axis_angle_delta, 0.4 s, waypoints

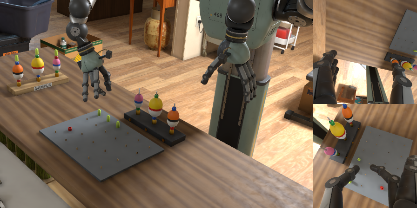R 525 -280 179, -11 49 -86, 97 24 1, 24, tips 0 -22 145, 23 99 132, 0 20 146, -23 103 129. L 527 189 347, 0 0 -100, 0 -100 0, 126, tips 0 76 145, 23 -74 147, 0 -74 147, -23 -74 147. Base. Camera 1559 603 844, -75 -47 -46, -57 82 8

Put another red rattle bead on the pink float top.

right position: 9.3 -8.6 -9.0; rotation: -0.04 0.04 -1.00 18.5; gripper: 2.4; thumb: 0.0 0.0 0.0; index: 0.0 0.2 -0.2; middle: 0.0 0.0 0.0; ring: 0.0 0.0 0.0
left position: 0.0 0.0 -0.1; rotation: -0.09 0.98 0.20 0.1
base: 0.0 0.0 0.0
